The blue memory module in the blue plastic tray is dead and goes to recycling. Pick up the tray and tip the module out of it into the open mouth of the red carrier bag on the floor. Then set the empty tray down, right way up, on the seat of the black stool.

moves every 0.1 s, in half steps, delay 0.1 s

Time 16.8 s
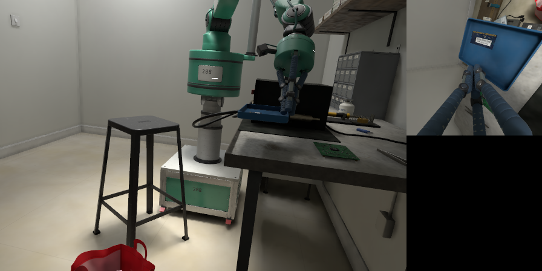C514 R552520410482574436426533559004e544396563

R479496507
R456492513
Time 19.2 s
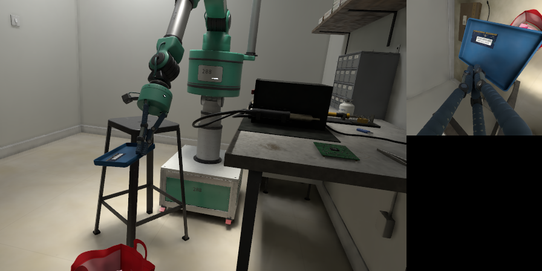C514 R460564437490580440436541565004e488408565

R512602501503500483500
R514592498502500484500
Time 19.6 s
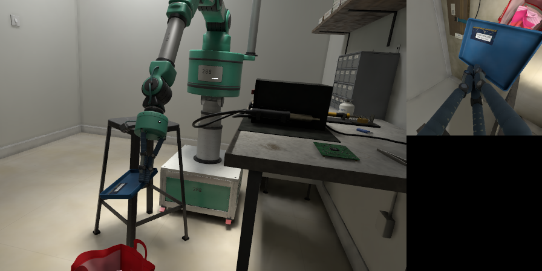C514 R462586438500582443443547567004e483423557

R507538497500500496500
R504516498
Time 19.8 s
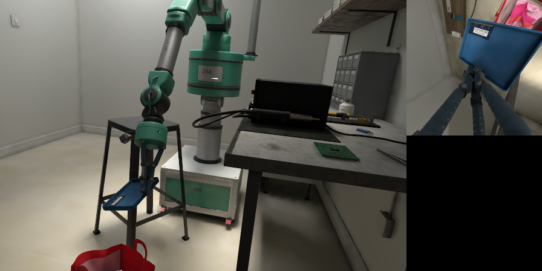C514 R463593437502582443444548567004e483431556

Re500512511
R500496500e500506509
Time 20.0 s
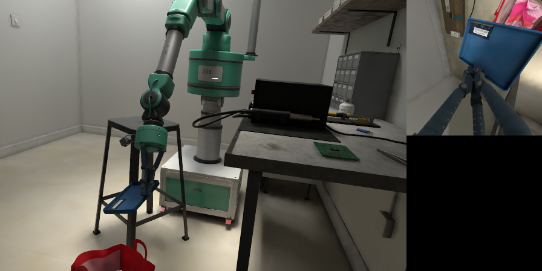C514 R464594437502582442444549567004e483433556

Re500506509
hold
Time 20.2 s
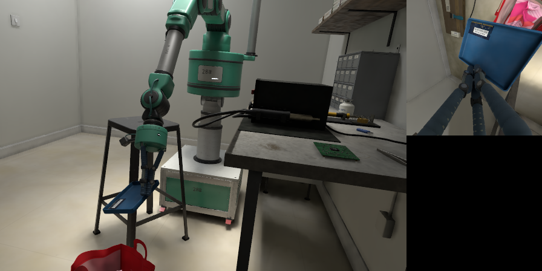C514 R464594437502582443444549567004e483434557

hold
hold
hold
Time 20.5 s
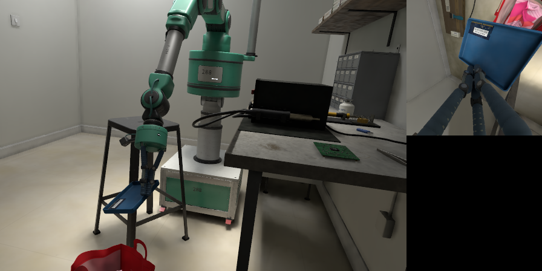C514 R464594437502582442444549567004e483434558

R500500500
R500506500
R500518500e498522501
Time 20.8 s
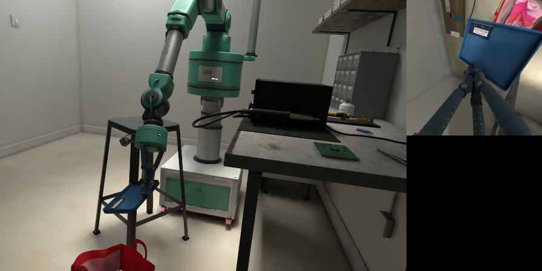C514 R464594437502582443444549567004e483434557

R500534500e498536501
R501546502e498548501
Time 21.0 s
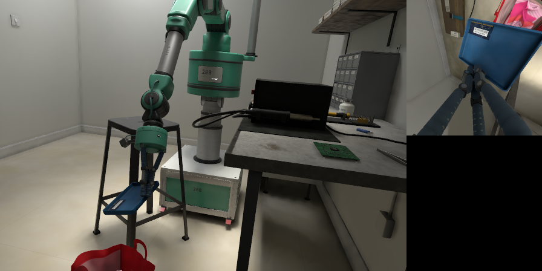C514 R464595437502582443444549567004e483436558

R500546500e498550501
R499542498e498546501
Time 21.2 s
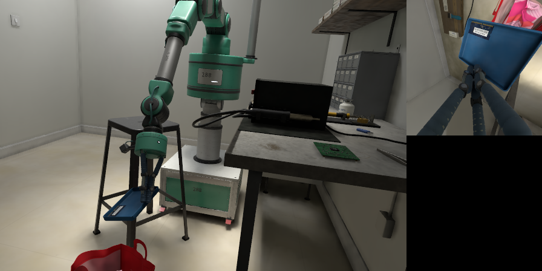C514 R464601437502582443444549567004e483441558

R500540500e497542499
R501536502e497536499
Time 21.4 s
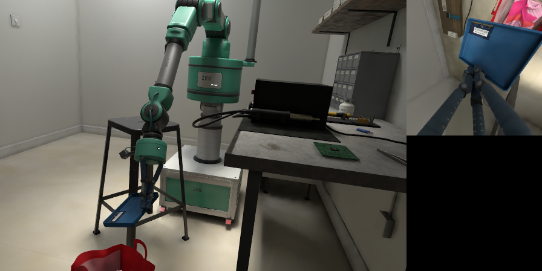C514 R464606437502582443444549567004e483446558

R499528498e498530501
R500528500e497530499
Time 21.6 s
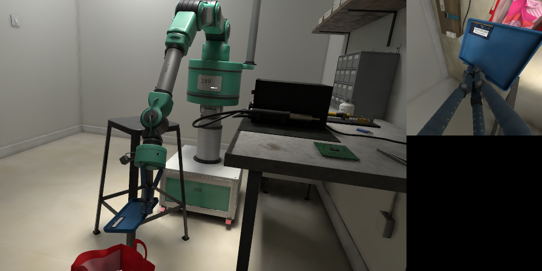C514 R464610437502582443444549567004e483450558

R500526500e497526499
R500522500e498524501
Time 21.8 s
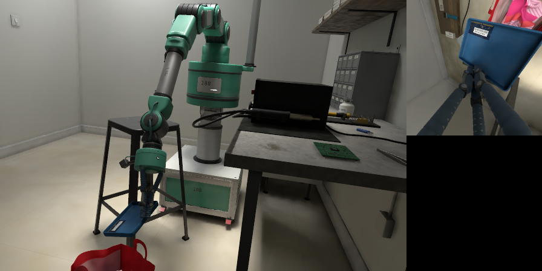C514 R464613437502582443444549567004e483454557

R500520500e498522501
R500518500e498520501
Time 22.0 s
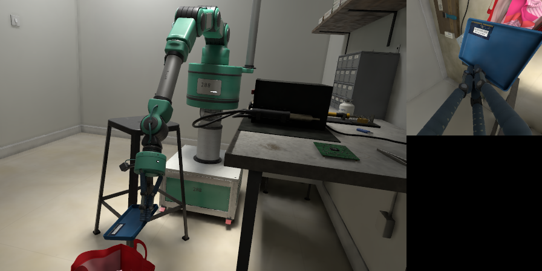C514 R464616437502582443444549567004e483456557

R500514500e498516501
R500512500e498512501
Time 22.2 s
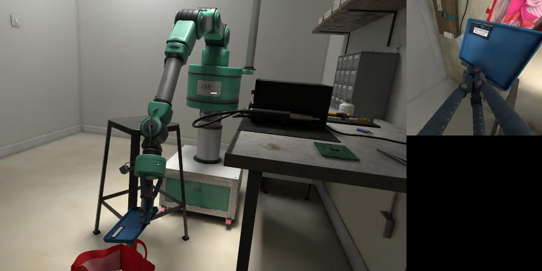C514 R464618437502582443444549567004e483459558

R500514500e497514499
R501516502e498516501
